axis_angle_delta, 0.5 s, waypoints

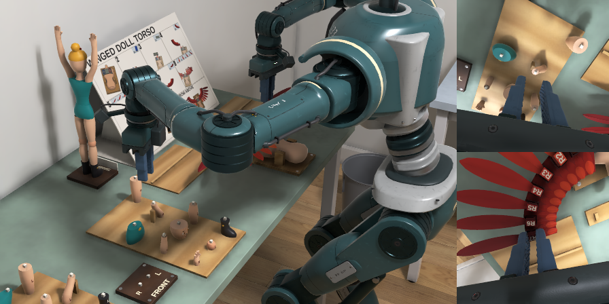R 372 -147 94, 0 0 -100, 22 98 0, 11. L 396 399 139, 0 0 -100, 21 -98 0, 22. Base. Camera -351 1396 909, 41 -76 -50, -88 -48 1

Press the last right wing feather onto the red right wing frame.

right position: 0.0 0.0 -1.6; rotation: -0.88 -0.36 -0.30 0.5; gripper: 0.6
left position: 0.0 0.1 0.1; rotation: 0.51 -0.86 0.11 0.6
base: -0.1 0.0 0.0
